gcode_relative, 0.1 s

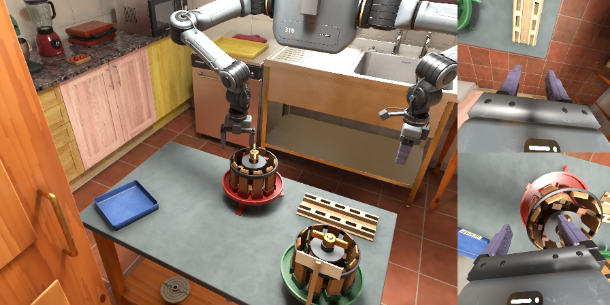R 412 -122 1010, 1 0 -100, -37 93 0, 94. L 328 422 1102, 0 0 -100, -100 -1 0, 51. Base. Camera 1364 364 1731, -72 -39 -58, -48 88 0

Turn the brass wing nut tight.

T1 G91 G1 X-0.3 Y0.2 Z0.0 A0.0 B0.0 C0.0 S94.0
